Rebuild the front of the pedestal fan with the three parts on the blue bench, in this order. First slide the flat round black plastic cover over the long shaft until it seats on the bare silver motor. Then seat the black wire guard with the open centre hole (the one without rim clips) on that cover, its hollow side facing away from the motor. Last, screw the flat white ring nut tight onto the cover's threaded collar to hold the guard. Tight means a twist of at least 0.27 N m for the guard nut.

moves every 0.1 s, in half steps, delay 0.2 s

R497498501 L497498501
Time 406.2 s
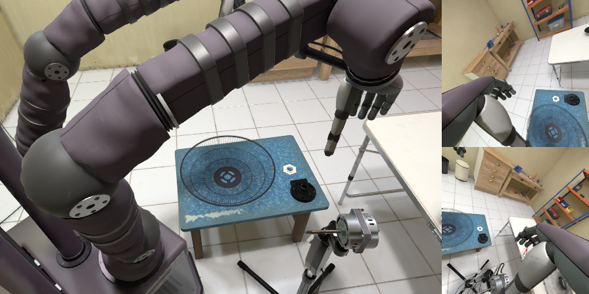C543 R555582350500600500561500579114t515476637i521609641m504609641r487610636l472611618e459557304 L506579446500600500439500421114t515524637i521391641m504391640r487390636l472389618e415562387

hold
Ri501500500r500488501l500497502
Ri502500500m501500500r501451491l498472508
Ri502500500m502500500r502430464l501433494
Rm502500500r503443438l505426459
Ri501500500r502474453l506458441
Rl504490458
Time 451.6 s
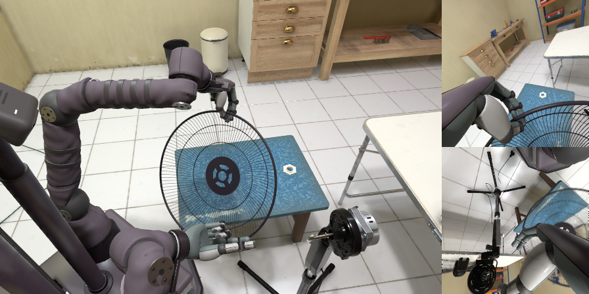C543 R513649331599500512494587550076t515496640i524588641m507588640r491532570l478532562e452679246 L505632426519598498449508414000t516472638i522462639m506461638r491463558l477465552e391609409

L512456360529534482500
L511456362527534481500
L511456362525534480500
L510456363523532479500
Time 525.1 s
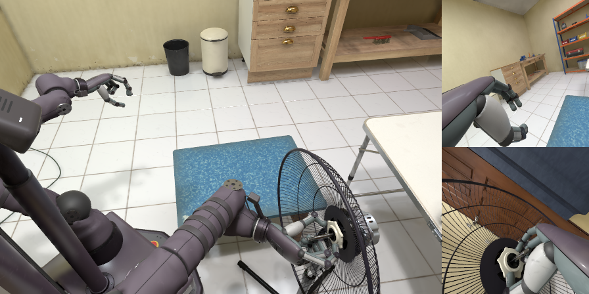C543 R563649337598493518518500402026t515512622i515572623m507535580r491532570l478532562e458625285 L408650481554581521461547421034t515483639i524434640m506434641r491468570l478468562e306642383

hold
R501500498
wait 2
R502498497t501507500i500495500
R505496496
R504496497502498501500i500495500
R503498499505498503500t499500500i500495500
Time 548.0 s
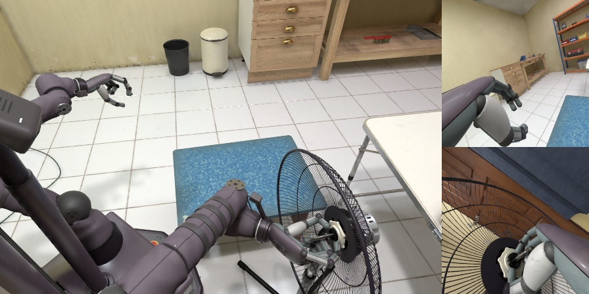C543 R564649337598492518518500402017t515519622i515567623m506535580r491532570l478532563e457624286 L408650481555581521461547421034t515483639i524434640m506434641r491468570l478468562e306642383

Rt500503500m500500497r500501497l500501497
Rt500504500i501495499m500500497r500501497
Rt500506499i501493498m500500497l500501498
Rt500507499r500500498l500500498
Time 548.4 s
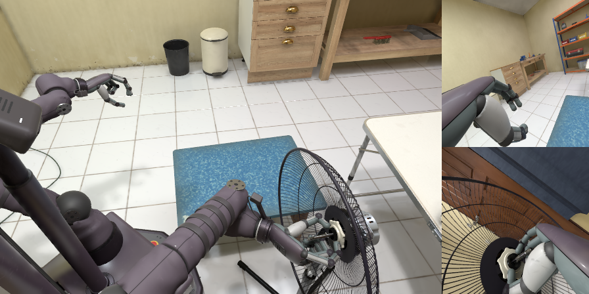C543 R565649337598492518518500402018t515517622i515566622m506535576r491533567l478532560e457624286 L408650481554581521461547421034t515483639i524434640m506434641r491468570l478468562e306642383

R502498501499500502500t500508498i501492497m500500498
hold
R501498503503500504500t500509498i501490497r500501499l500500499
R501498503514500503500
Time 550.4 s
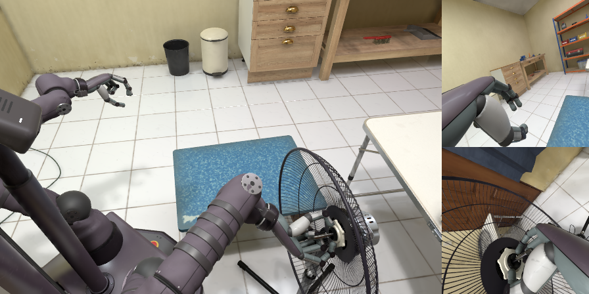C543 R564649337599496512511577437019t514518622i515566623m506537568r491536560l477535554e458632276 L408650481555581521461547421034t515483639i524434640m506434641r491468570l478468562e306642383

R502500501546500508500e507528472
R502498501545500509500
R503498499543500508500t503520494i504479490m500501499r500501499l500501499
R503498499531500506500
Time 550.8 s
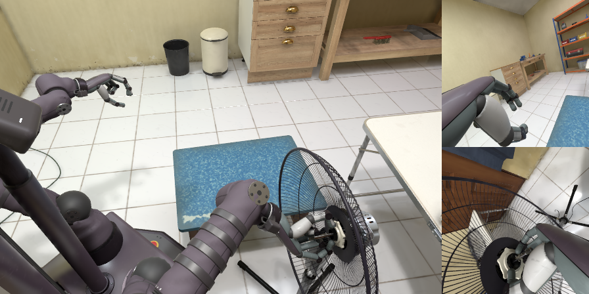C543 R564649337599497511507591459019t515518622i515566623m507537567r491536559l477535553e458635272 L408650481555581521461547421034t515483639i524434640m506434641r491468570l478468562e306642383

hold
hold
hold
hold
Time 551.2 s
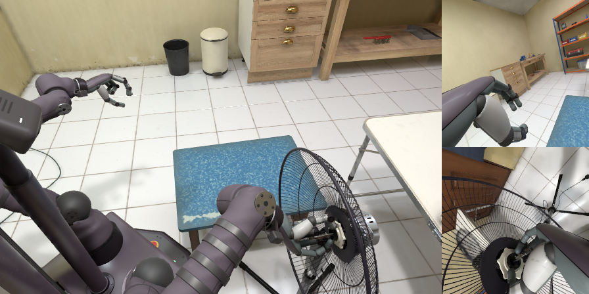C543 R564649337599499511504597475019t515518622i516566623m506538566r491537558l477536552e459639269 L408650481555581521461547421034t515483639i524434640m506434641r491468570l478468562e306642383

R503500499513500501500
R504500497526498503500
R504500497536498504500
R504498497540500506500
R504498497542500507500
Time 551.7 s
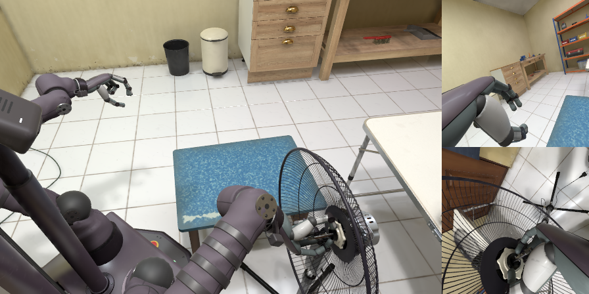C543 R564649337599499511503598481019t515518622i516566623m506538566r491537558l477536552e459640268 L408650481555581521461547421034t515483639i524434640m506434641r491468570l478468562e306642383

R503498499542500507500
R503500499542500507500
R503500499542500507500
R503500499542500507500e511540472
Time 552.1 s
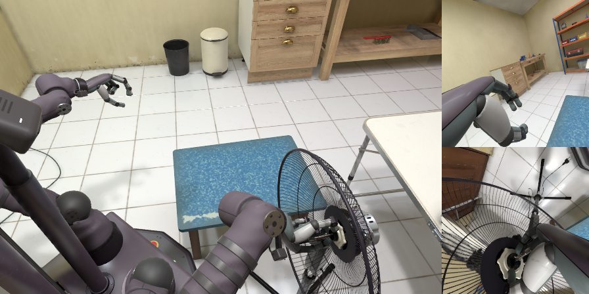C543 R564649337599500511499600503019t515518622i516566623m506538566r491537558l477536552e459645264 L408650481555581521461547421034t515483639i524434640m506434641r491468570l478468562e306642383

R503500499542500507500
R503500499542500507500
R503500499542500507500
R503500499542500507500
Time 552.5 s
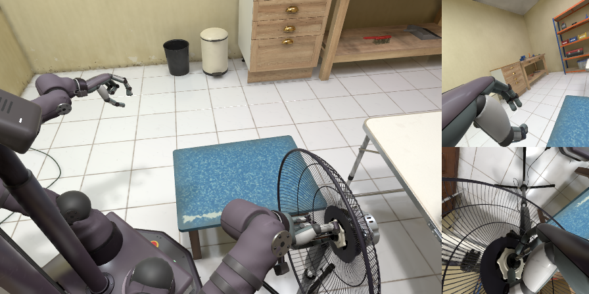C543 R564649337599502512495596527019t515517622i516566623m506538566r491537558l477536552e461650260 L408650481555581521461547421034t515483639i524434640m506434641r491468570l478468562e306642383

R503500499542500507500
R503500499543500506500
R503500499543500506500
R503500499542500507500
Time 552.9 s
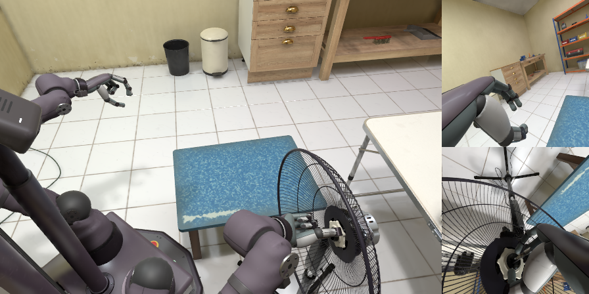C543 R565649337599504512491587548019t514518622i516566623m506538566r491537558l477536552e462657256 L408650481555581521461547421034t515483639i524434640m506434641r491468570l478468562e306642383

R503500499543500508500
R503500499543500508500
R503500499542500507500t507520493i502480490
R502500501534500505500
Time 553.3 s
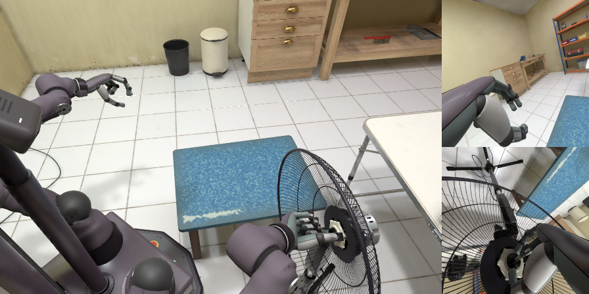C543 R565649337599505513487573567019t513518622i517566623m506538566r491537558l477536552e463664253 L408650481555581521461547421034t515483639i524434640m506434641r491468570l478468562e306642383

R502502501526500503500
R502500501521500503500
R502500501517500503500
R500500500496500500500
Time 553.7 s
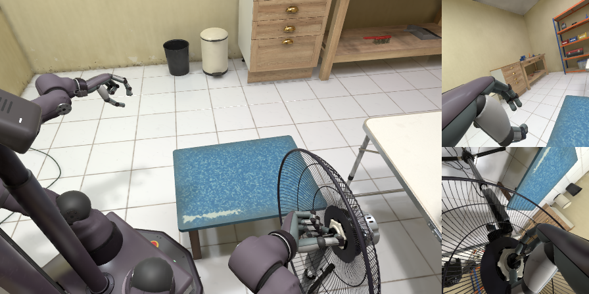C543 R565649337599506514485558580019t512518622i516566623m506538566r491537558l477536552e463670250 L408650481555581521461547421034t515483639i524434640m506434641r491468570l478468562e306642383

Rt510520493
hold
hold
hold
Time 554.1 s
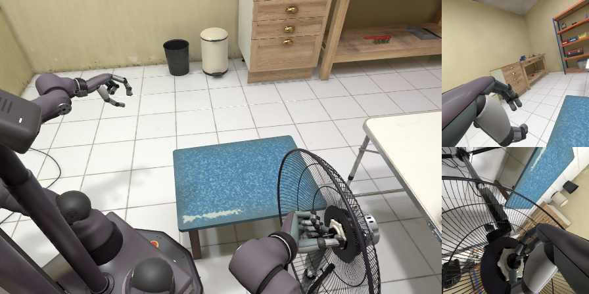C543 R565649337599506515485557581019t513518622i516566623m506538566r491537558l477536552e463670250 L408650481554581521461547421034t515483639i524434640m506434641r491468570l478468562e306642383

Rt505512497i502487495
Rt501502500i500498500
Rt500498500i500502500
R502500501t500496500i500504500
Rt498494500i500507500m500499502r500499502l500499502
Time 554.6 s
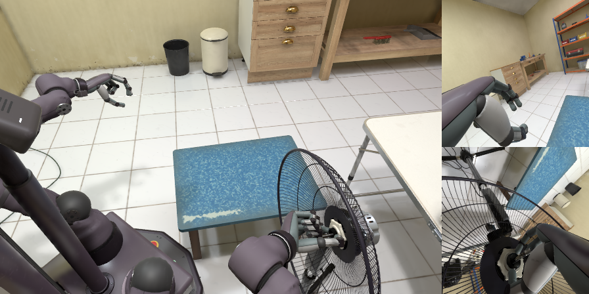C543 R564649337599506514485558580019t513518622i516566623m506538566r491537558l477536552e463670250 L408650481554581521461547421034t515483639i524434640m506434641r491468570l478468562e306642383

Ri500505500m500499506r500498506l500498505
Rt500498499m500499507r500496508l500498505
R499500502i499500499m500500507r500497508l500499506
Rt503500499m500499507r500498506l501498505
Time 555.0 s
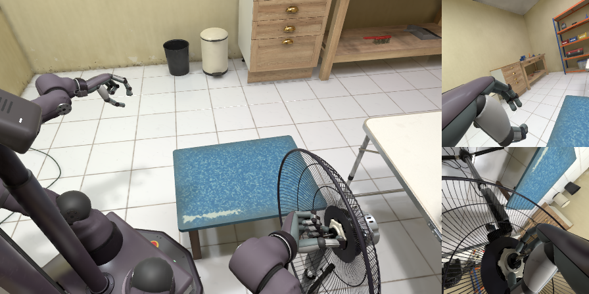C543 R565649337599506514485558580027t512512622i516572623m506537569r491535560l477535554e463670250 L408650481554581521461547421034t515483639i524434640m506434641r491468570l478468562e306642383

Rt502500500m500499506l501498504
Rm500499504
Rr500500501l500500501
Rl500500501
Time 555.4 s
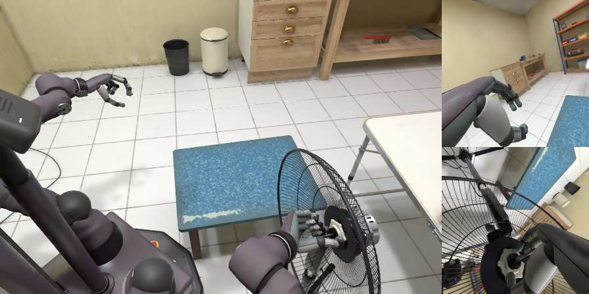C543 R565649337599506514485558580027t515512622i515572622m506536578r491532569l478532561e463670250 L408650481554581521461547421034t515483639i524434640m506434641r491468570l478468562e306642383

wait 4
R499498502
hold
hold
hold
R485500498496500500500
R468502496489500499500
R451502493480500495500
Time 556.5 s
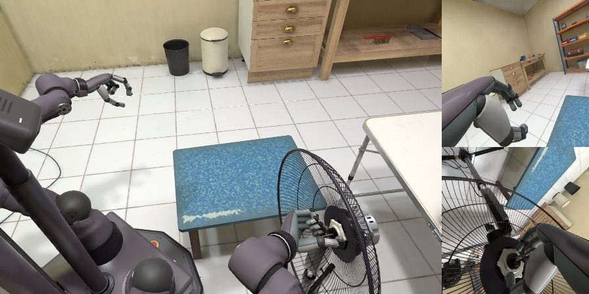C543 R564649337599506514485558580027t515512622i515572622m506535580r491532570l478532563e463670250 L408650481554581521461547421034t515483639i524434640m506434641r491468570l478468562e306642383

R445500492471500495500
R437500490463500493500
R431500489457500492500
R426500488452500491500
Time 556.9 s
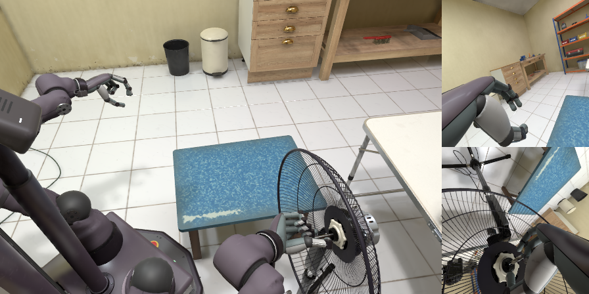C543 R557649336599505514486567573027t515512622i515572622m506535580r491532570l478532563e458669250 L408650481554581521461547421034t515483639i524434640m506434641r491468570l478468562e306642383

R426500488452502491500
R426500488451502493500
R429500488452502491500
R435500489456500493500
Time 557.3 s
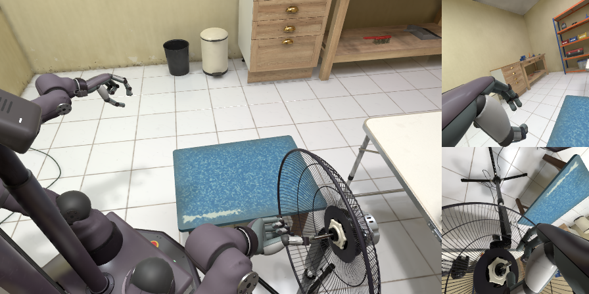C543 R545649333599503513491584553027t515512622i515572622m506535580r491532570l478532563e450666251 L408650481554581521461547421034t515483639i524434640m506434641r491468570l478468562e306642383

R444500489462500495500
R458500493472500496500
R472500496481500496500
R485500498
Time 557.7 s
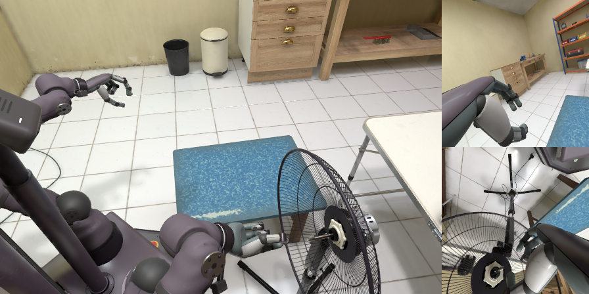C543 R534649331599502512495595531027t515512622i515572622m506535580r491532570l478532563e442663252 L408650481554581521461547421034t515483639i524434640m506434641r491468570l478468562e306642383

R494500499496500500500
hold
hold
hold
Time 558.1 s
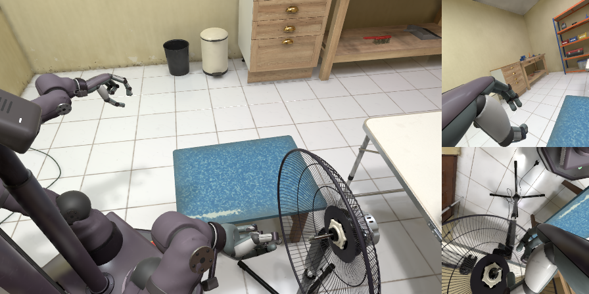C543 R532649331599501512496597525027t515512622i515572622m506535580r491532570l478532563e440663253 L408650481554581521461547421034t515483639i524434640m506434641r491468570l478468562e306642383

hold
hold
hold
hold
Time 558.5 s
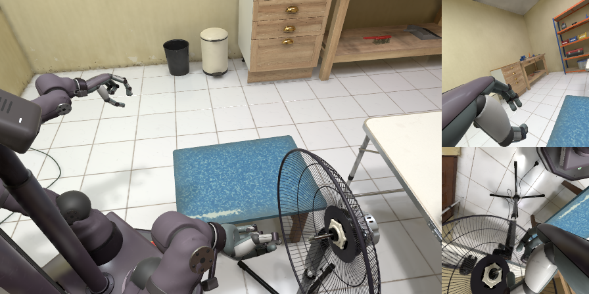C543 R532649331599502512495597525027t515512622i515572622m506535580r491532570l478532563e440663253 L408650481555581521461547421034t515483639i524434640m506434641r491468570l478468562e306642383

hold
hold
hold
hold
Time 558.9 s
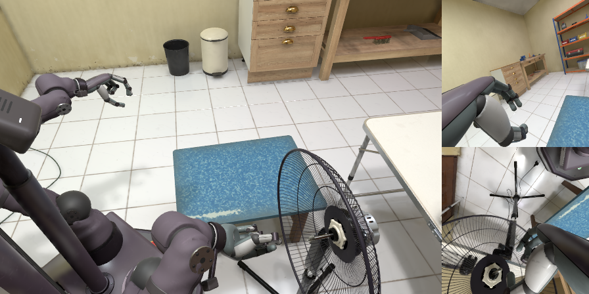C543 R532649331599502512495597525027t515512622i515572622m506535580r491532570l478532563e440663253 L408650481555581521461547421034t515483639i524434640m506434641r491468570l478468562e306642383

done
